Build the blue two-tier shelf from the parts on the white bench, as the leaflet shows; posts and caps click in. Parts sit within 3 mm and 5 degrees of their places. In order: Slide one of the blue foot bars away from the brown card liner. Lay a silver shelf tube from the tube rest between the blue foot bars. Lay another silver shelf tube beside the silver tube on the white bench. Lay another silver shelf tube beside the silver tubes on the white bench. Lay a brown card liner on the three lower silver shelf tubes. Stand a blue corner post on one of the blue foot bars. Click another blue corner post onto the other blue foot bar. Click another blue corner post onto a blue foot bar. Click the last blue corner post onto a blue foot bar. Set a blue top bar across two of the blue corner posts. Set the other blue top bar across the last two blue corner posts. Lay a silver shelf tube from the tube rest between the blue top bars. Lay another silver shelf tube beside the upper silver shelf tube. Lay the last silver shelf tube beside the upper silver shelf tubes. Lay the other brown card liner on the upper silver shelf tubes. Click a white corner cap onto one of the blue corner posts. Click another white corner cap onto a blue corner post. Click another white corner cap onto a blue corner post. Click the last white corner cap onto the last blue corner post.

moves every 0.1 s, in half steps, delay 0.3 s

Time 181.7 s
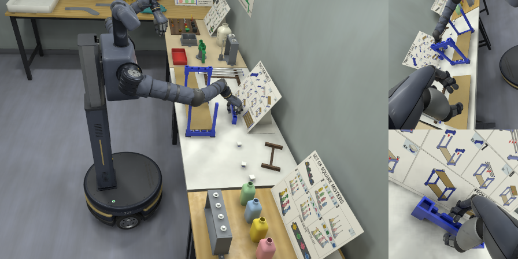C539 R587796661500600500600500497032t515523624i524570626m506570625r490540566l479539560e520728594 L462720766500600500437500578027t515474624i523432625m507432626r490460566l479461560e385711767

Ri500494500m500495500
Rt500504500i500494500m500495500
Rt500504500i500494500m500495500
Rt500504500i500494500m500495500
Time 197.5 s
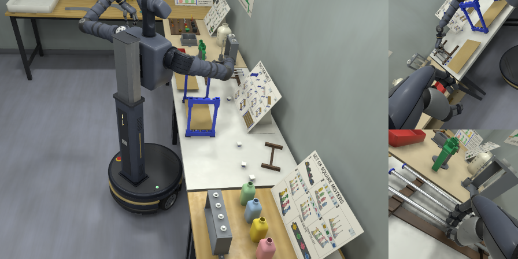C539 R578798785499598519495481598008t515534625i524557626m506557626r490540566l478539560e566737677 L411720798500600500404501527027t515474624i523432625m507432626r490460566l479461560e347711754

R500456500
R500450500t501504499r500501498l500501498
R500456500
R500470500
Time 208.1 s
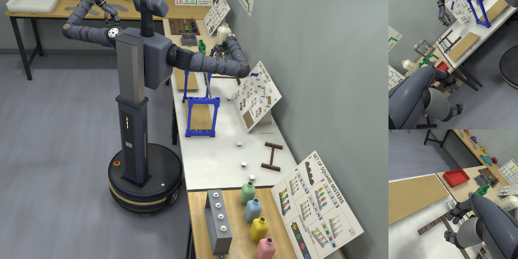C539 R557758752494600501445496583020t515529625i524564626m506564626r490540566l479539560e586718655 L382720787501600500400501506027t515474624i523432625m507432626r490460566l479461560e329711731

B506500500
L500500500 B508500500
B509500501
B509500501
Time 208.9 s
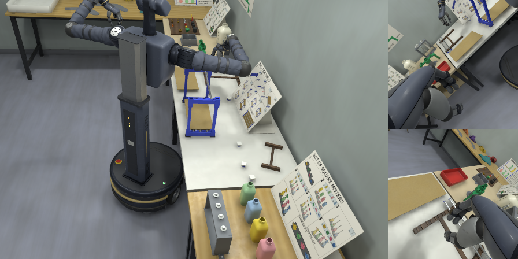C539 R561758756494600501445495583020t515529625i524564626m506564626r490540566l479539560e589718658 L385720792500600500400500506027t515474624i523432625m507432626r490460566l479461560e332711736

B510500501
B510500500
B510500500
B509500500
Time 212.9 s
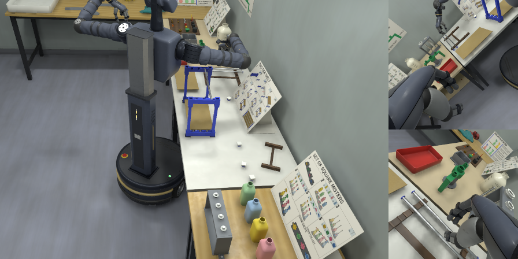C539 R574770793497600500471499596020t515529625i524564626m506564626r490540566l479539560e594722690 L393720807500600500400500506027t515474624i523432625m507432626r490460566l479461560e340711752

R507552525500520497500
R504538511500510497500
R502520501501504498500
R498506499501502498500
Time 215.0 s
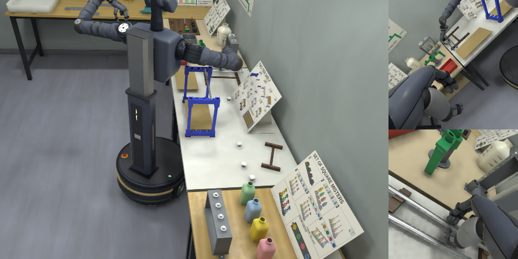C539 R577798805500600500495500600015t515532625i524561626m506562626r490540566l479539560e585734703 L393720807500600500400500506027t515474624i523432625m507432626r490460566l479461560e340711752

Rt500502499i499497499m500499499
Rt500507498i499497498m500499499r500501499l500500499
Rr500500497l500500497
R501496498i499497499
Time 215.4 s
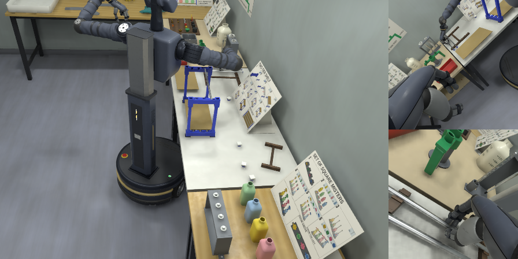C539 R577798805500600500495500600008t515533625i524556626m507556626r490540566l479539560e585734703 L393720807500600500400500506027t515474624i523432625m507432626r490460566l479461560e340711752

R500480500m499498499r500500497
R500456500r500501498l500501498
R500430497500496500500e515464495
R498412493500492500500
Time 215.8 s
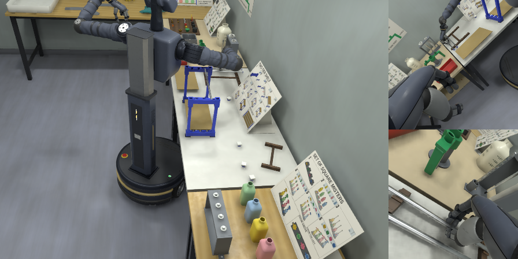C539 R577797805500600500495500600007t515535624i524557626m507557625r490540563l478539557e585734703 L393720807500600500400500506027t515474624i523432625m507432626r490460566l479461560e340711752

R496404483500482500500
R492406469499472502500
R489412455499468502500
R487420446500466500500
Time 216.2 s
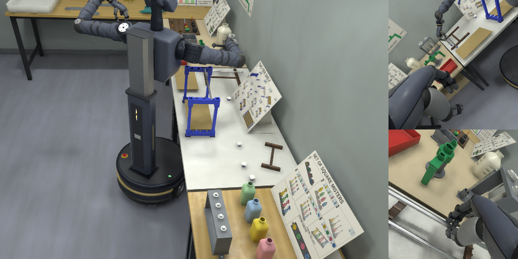C539 R576781804500600500490500600007t514535624i524556626m506557625r490541562l478540555e588727701 L393720807500600500400500506027t515474624i523432625m507432626r490460566l479461560e340711751

R485430441500464500500t501505499r500501499
R485438439499464502500
R483444437499464502500
R483448437499462502500e512478465
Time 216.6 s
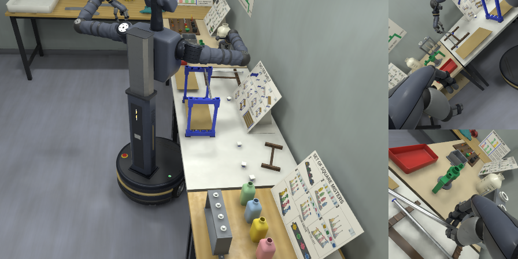C539 R574764795500600500469500595007t514535624i524556626m506557625r490541562l478540555e593720694 L393720807500600500400500506027t515474624i523432625m507432626r490460566l479461560e340711751

R483452437499462502500e511478467
R483454437499464502500
R483454434499464502500
R483452434499464502500
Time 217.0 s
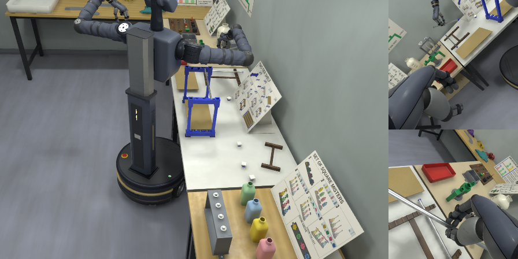C539 R571752782500600501445500583007t514535625i524556626m506557625r490542561l478540555e596716685 L393720807500600500400501506027t515474624i523432625m507432626r490460566l479461560e340711751

R483454432497464500500
R481452430497464500500
R481450428500464500500
R480450423499464502500
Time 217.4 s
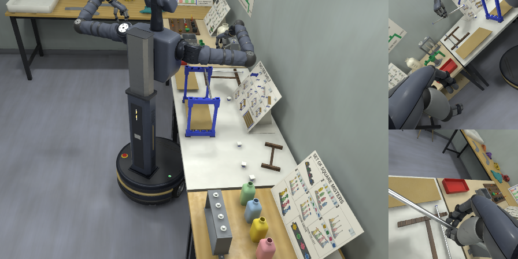C539 R566740766500600501422500563007t514535625i524556626m506557625r490542561l478540555e598712678 L393720807501600500400501506027t515474624i523432625m507432626r490460566l479461560e340711752

R479450421499468502500e502482464
R483452426499472502500e501478469
R486464443499478502500
R491476462499486502500
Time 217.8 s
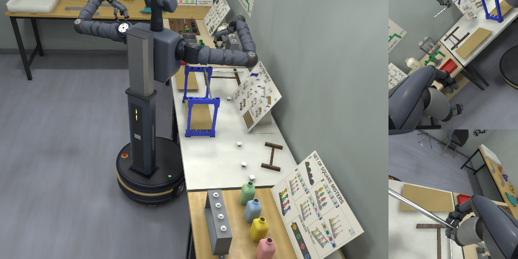C539 R562729749500600500408500540007t514535625i524556626m506557625r490542561l478540555e598709672 L393720807501600500400501506027t515474624i523432625m507432626r490460566l479461560e340711752

R495488482
hold
hold
hold
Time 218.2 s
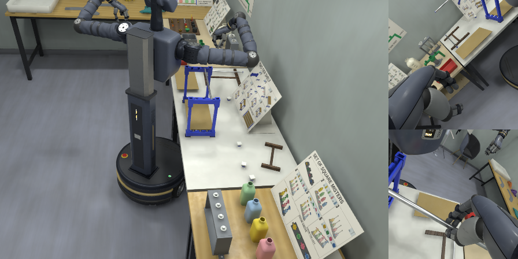C539 R559722738500600501404500526007t514535625i524556626m506557625r490542561l478540555e598706665 L393720807500600500400500506027t515474624i523432625m507432626r490460566l479461560e340711751

B492500495
B478500486
B464501476
R496494486501500498500 B453501468
L498496490 B446502463
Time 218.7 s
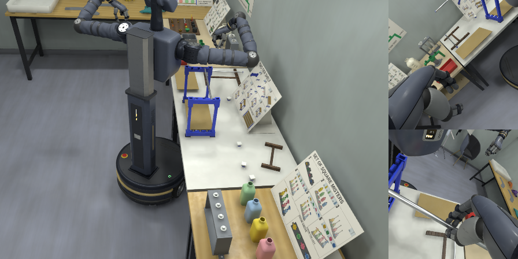C539 R559722738500600500404500526007t514535625i524556626m506557625r490542561l478540555e598706664 L394720807500600500400500506027t515474624i523432625m507432626r490460566l479461560e340711751

B443502461
B444502463
B450502469
B461501475
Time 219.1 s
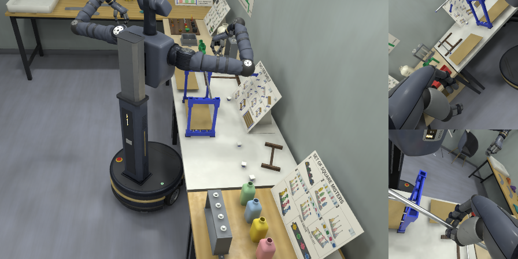C539 R554722710500600500406500535007t514535625i524556626m506557625r490542561l478540555e586706634 L395720795500600500401500515027t515474624i523432625m507432626r490460566l479461560e337711745

B474501484
R503504508 L503502508 B488500493
R505504510
hold
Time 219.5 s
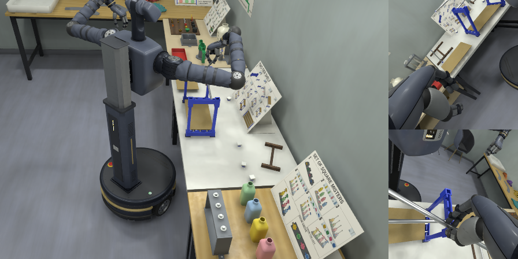C539 R545721681500600500411500545007t514535625i524556626m506557625r490542561l478540555e570706603 L396719781501600500403501525027t515474624i523432625m507432626r490460566l479461560e333711738

hold
hold
hold
hold
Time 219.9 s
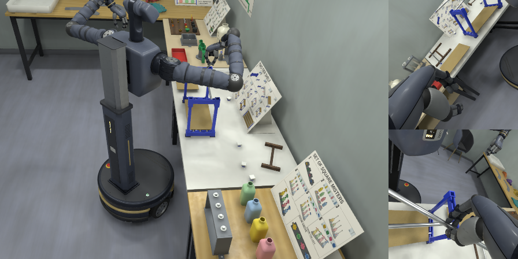C539 R544722679500600500411500546007t514535625i524556626m506557625r490542561l478540555e567706599 L396720781500600500404500526027t515474624i523432625m507432626r490460566l479461560e332711737

hold
R493498481500494500500
R482496454501486498500
R470494431503476497500
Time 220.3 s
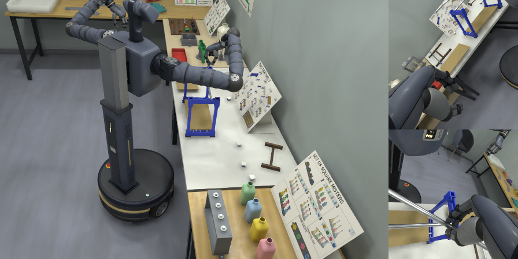C539 R544722678500600500411500546007t514535625i524556626m506557625r490542561l478540555e567706599 L396720780501600500404501526027t515474624i523432625m507432626r490460566l479461560e332711737

R464494420501468496500
R460500422498466499500
R460510430497464500500
R467534447497464503500
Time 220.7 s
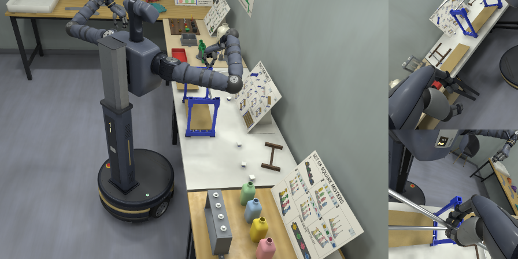C539 R541721672501600501408501539007t514535625i524556626m506557625r490542561l478540555e565706593 L396720780500600500404500526027t515474624i523432625m507432626r490460566l479461560e332711737

R478556465497468503500
R489556479497476503500
R495542493497484503500
R498524499
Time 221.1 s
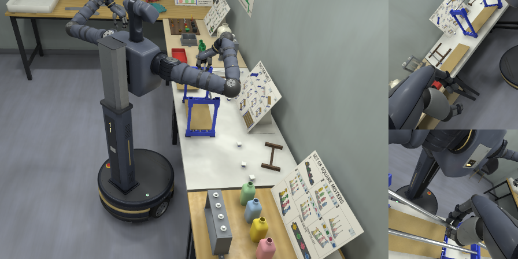C539 R532724654502600501401502510007t514535625i524556626m506557625r490542561l478540555e562705583 L396720780501600500404501526027t515474624i523432625m507432626r490460566l479461560e332711737

hold
hold
hold
R500512500
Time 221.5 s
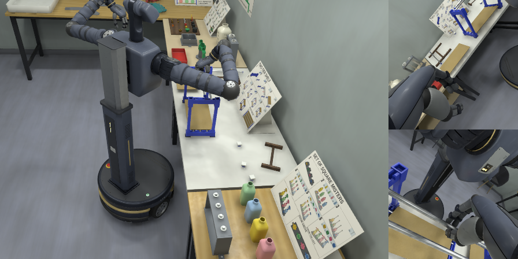C539 R531734652500600500400500497007t514535625i524556626m506557625r490542561l478540555e561707582 L396720780500600500404500526027t515474624i523432625m507432626r490460566l479461560e332711737

R499528502
R499532502
R500526500
R501514498
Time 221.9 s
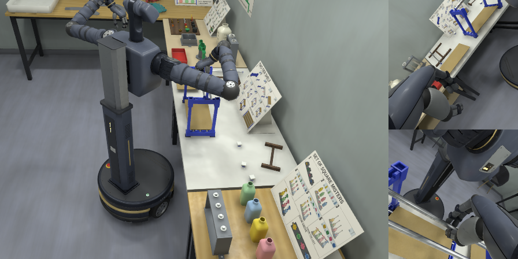C539 R531736652500600500400500497007t514535625i524556626m506557625r490542561l478540555e561707582 L396720780500600500404500526027t515474624i523432625m507432626r490460566l479461560e332711737

hold
R498500499
hold
Rt501505499i500498500m500499500
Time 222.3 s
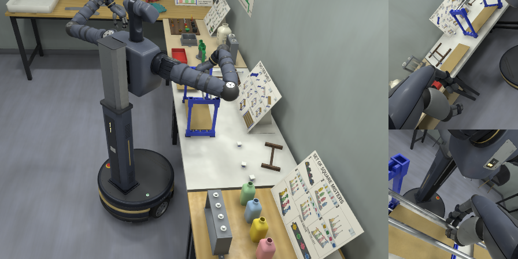C539 R531741652500600500400500498007t514535625i524556626m506557625r490542561l478540555e560708581 L396720780500600500404500526027t515474624i523432625m507432626r490460566l479461560e332711737

Rt500502500i500499500
Rt500499500i500501500m500501500
Rt500498500i500502500m500502500
Rt500497500i500504500m500504500
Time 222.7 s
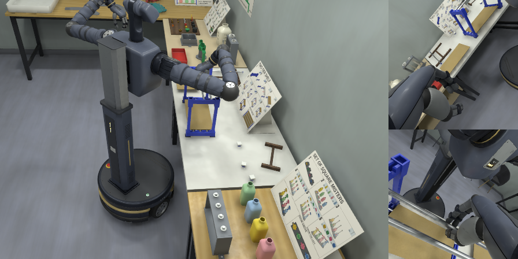C539 R530741652500600500400500498007t514535625i524556626m506557626r490542561l478540555e560708580 L396720780500600500404500526027t515474624i523432625m507432626r490460566l479461560e332711737

Rt500496500i500505500m500505500
Ri500506500r500500502l500500502
hold
hold
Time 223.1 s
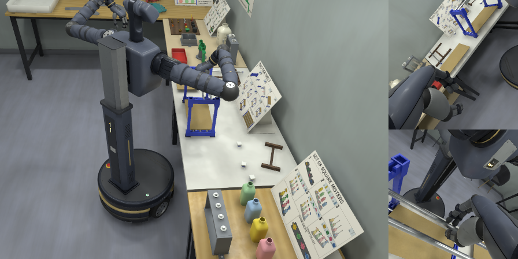C539 R530741652500600500400500497013t514532625i524559626m506560626r490542561l478540555e560708580 L396720780500600500404500526027t515474624i523432625m507432626r490460566l479461560e332711737

Rt501500499i500500499r500500502l500500501
hold
Rr500500502l501500501
R500498500r500499501
R500480500r500499501l501499501
R502456501500502500500r500499501
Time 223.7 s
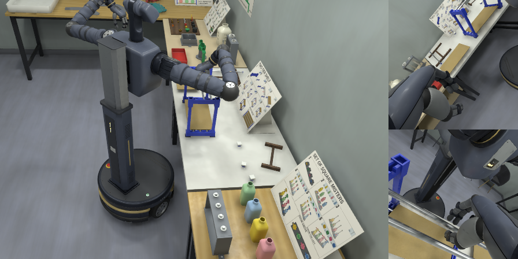C539 R530741652500600500400500497019t515530624i524563625m506563626r490541564l478540558e560708580 L396720780500600500404500526027t515474624i523432625m507432626r490460566l479461560e332711737

R506434505499512502500l500499501
R514420512496524502500e509486514
R528432522495532503500e511486521
R542454531495534503500e511492523
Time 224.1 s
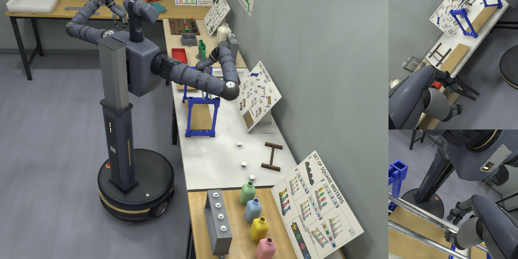C539 R531734652500600500400500499019t515530624i524564625m506563626r490540566l479539559e561707581 L396720780500600500404500526027t515474624i523432625m507432626r490460566l479461560e332711737

R551480536493534502500
R554500539494536500500
R549516538496536499500
R546524535497536497500
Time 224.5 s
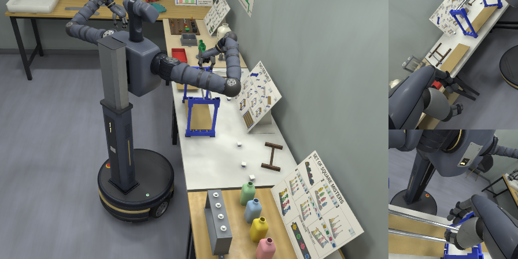C539 R538721657497600496403498523019t515530624i524564625m506563626r490540566l478539559e563705585 L396720780500600500404500526027t515474624i523432625m507432626r490460566l479461560e332711737

R545528531498536499500
R542532529498534499500
R540536527498534496500
R537538527498536496500m500501499
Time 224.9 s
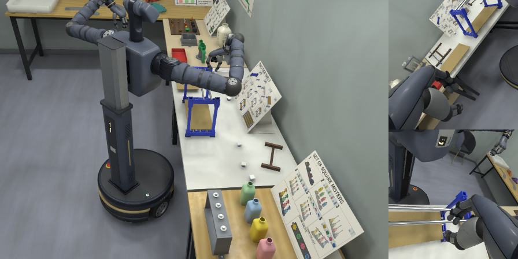C539 R548725666496600493413500549019t515530624i524564625m506563626r490540566l478539559e564706588 L396720780501600500404501526027t515474624i523432625m507432626r490460566l479461560e332711737

R536538526501536496500
R535540523501536496500m500501500
R535544523504534495500
R535546523504534495500
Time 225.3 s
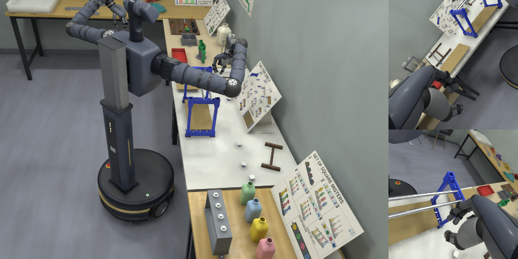C539 R557733672496600493429502570019t515530624i524564625m506564625r490540566l478539559e564707588 L396720780500600500404500526027t515474624i523432625m507432626r490460566l479461560e332711737

R534550522504536495500
R532554521504536495500
R531558519505532494500
R528558517505530494500
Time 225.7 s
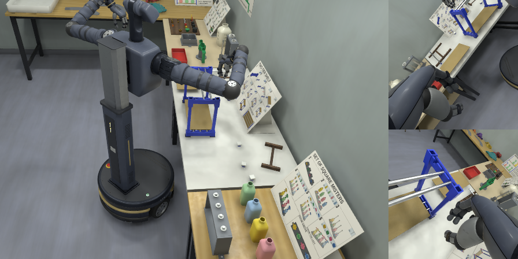C539 R565743677497600495451502587019t515530624i524564625m506564625r490540566l478539559e562709586 L396720780500600500404500526027t515474624i523432625m507432626r490460566l479461560e332711737

R521548513504524495500
R512534508503516497500
R505518504
hold
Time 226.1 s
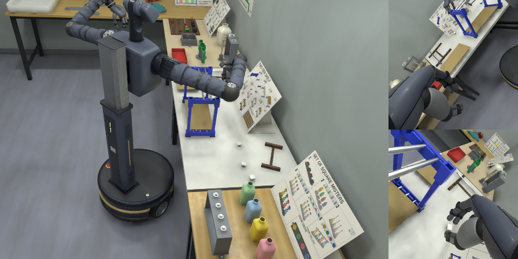C539 R572755681499600499473501596019t515530624i524564625m506564625r490540566l478539559e561710584 L396720780500600500404500526027t515474624i523432625m507432626r490460566l479461560e332711737

hold
B501500501
B506500509
B517500523
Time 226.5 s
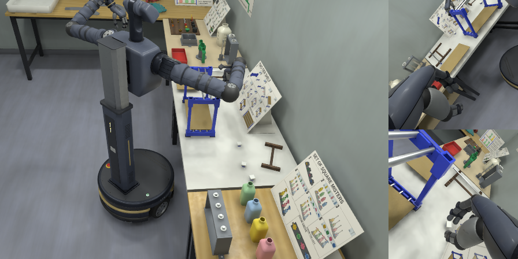C539 R573758682500600500478500597019t515530624i524564625m506564625r490540566l478539559e561711583 L396720780500600500404500526027t515474624i523432625m507432626r490460566l479461560e332711737

L500502503 B529501540
B539502554
R501504508 L501504508 B546503563
R498500506 B550503566
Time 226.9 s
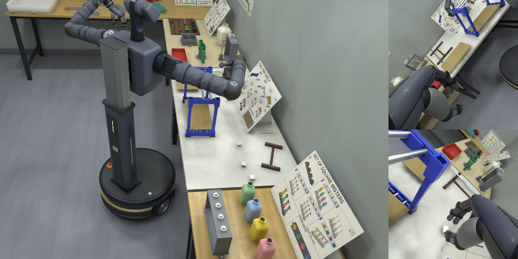C539 R574758691501600500473500596019t515530624i524564625m506564625r490540566l478539559e565711589 L393719781501600500402501522027t515474624i523432625m507432626r490460566l479461560e332711736

L497500500 B551503567
R500498500 B549503564
B544503558
B535502546
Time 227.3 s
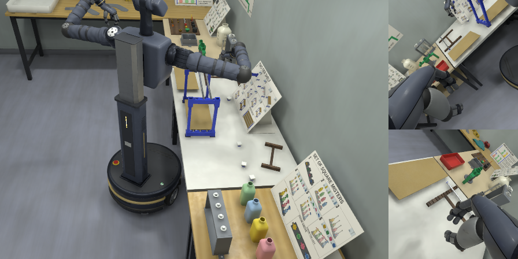C539 R573758736500600500455500589019t515530624i524564625m506564625r490540566l478539559e583711631 L378720789500600500400500503027t515474624i523432625m507432626r490460566l479461560e327711732

R498498496 B525501531
B513501515
R504498490 L502496494
R502498491
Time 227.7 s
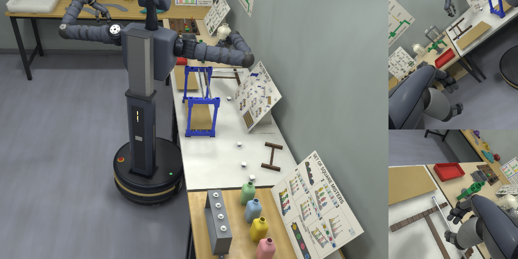C539 R567759770500600499442501581019t515530624i524564625m506564625r490540566l478539559e594711674 L366720793500600500401500487027t515474624i523432625m507432626r490460566l479461560e324711727

R500498497502500501500
hold
hold
R500500500
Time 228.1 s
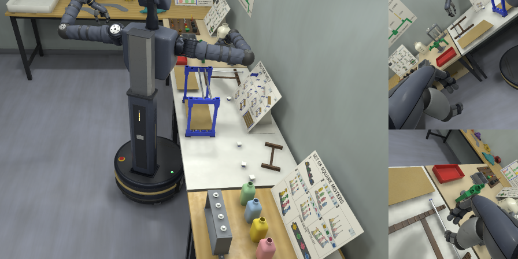C539 R566758775500600500440500580019t515530624i524564625m506564625r490540566l478539559e595711680 L364719793501600500401501485027t515474624i523432625m507432626r490460566l479461560e323710727

hold
hold
hold
R500498503 B500500500
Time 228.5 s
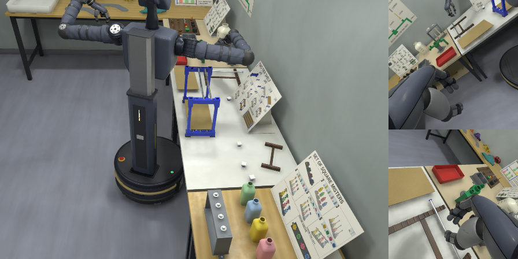C539 R566758776500600500440500580019t515530624i524564625m506564625r490540566l478539559e595711680 L364720793500600500401500485027t515474624i523432625m507432626r490460566l479461560e323711727

R509492514500506500500
R519488527500514500500
R527504545500522500500
R534522559500528500500
